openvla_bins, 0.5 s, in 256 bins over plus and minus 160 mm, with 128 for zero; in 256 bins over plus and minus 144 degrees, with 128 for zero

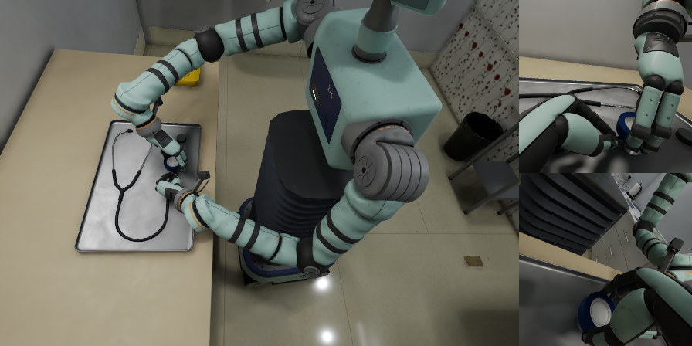R -245 -35 846, -14 52 84, 82 54 -20, 45, tips 12 11 105, 20 68 105, 3 69 105. L -248 8 843, -11 -42 90, 99 3 14, 0, tips 13 -35 105, 14 -47 106, 5 -38 52. Base. Camera 1561, 13 -53 -83

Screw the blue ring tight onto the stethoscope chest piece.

128 128 128 121 158 176 98 126 106 138 128 142 134 128 135 130 128 128 128 128 128 128 0 128 128 128 128 128 128 128 128 128 128 128 128
